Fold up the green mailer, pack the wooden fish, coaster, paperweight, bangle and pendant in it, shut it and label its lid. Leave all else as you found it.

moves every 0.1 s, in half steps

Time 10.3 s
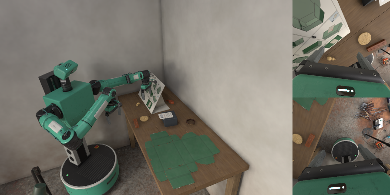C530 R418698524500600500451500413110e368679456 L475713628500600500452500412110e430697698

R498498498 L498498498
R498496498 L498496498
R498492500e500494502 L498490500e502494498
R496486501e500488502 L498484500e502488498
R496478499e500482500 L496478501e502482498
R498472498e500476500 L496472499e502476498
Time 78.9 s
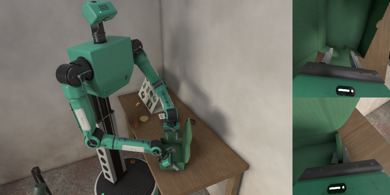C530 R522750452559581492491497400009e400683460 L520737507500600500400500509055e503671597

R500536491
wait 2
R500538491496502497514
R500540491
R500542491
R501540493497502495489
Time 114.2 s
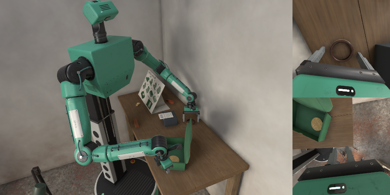C530 R502711420512598516542510410029e403671419 L566751571497598480401500515107e506648632

hold
hold
L498498501500500500460
L498498501500500500460
L497498499500500500460
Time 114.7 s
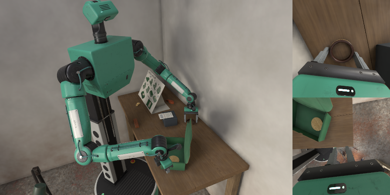C530 R502712420512598516542510410029e403671419 L566752571497598480401500515077e506648632

L497498499500500500460
L497490499500500500490
L497452499500500500490
L496412500500498500490
L491398495500496500500
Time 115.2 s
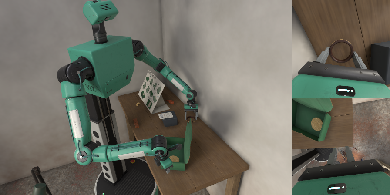C530 R502712420512598516542510410029e403671419 L566742571497598480401500514076e507642637

L478402486500492500500
L456422468500478500500
L435450452500466500500
L423474442498460501500e464524504
L417490438498458501500e452548492
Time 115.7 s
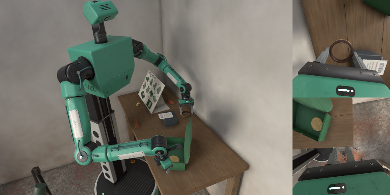C530 R502712420512598516542510410029e403671419 L553725561502598480400500490076e504636644

L415496439500456500500
L417498438500456500500
L421498433500458500500
L426498429500458500500
L438498421500458500500
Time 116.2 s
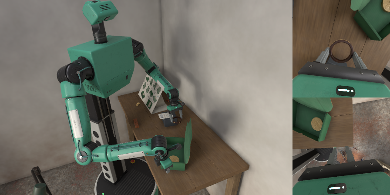C530 R502711420512598516542510410029e403671419 L533724545510598482411501454076e487654636

L449498413500458500500
L461496405500460500500
L474496399500464500500
L485496399500466500500
L490498401500468500500
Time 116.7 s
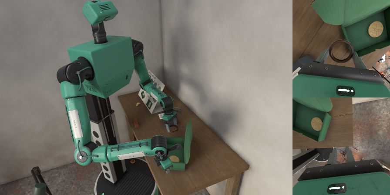C530 R501712420512598516542510410029e403671419 L522724517516598488437500422076e476675609

L489498399500468500500
L487496400499468498500
L488496401499468498500
L490496401500468500500
L489496399500468500500
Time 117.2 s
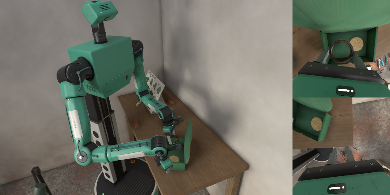C530 R501712420512598516542510410029e403671419 L520724488519598493465501406076e470683576

L489502403497470499500
L491530422497474499500
L496560444500482500500
L498582472500490500500
L497592495
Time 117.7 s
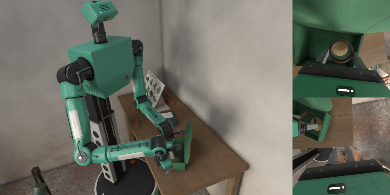C530 R501712419512598517542510410029e403671419 L518736469521598498485501401076e467682554

L498576505
L501548506
L501522506
L500506504
hold
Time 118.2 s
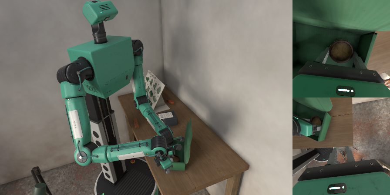C530 R501712419512598517542510410029e403671419 L518748469521598498485501401076e467682554

hold
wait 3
L502498504
hold
hold
hold
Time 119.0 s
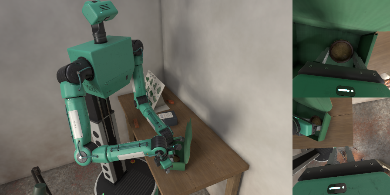C530 R501712419512598517542510410029e403671419 L518748469521598498485501401076e467682554

Le527500509
L498498501e562498523
Le582494527
L499500503e586488523
Le586482518
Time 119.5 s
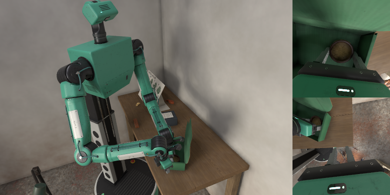C530 R501712419512598517542510410029e403671419 L518748469521598498485501401076e482681560

Le587478514
Le586474508
L497500504e583468502
Le581464497
Le577462490
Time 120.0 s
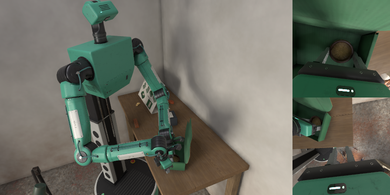C530 R501712419512598516542510410029e403671419 L518748469522598497486501401076e505674561

Le574458484
Le572454479
L496498502e567452474
Le561450471
L499498503e538466477
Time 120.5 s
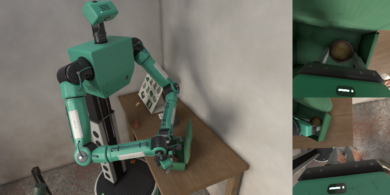C530 R501712419512598516542510410029e403671419 L518748469522598497485500401076e524661556

Le515486490
hold
hold
hold
L498500501500500500514
L498498501500500500509
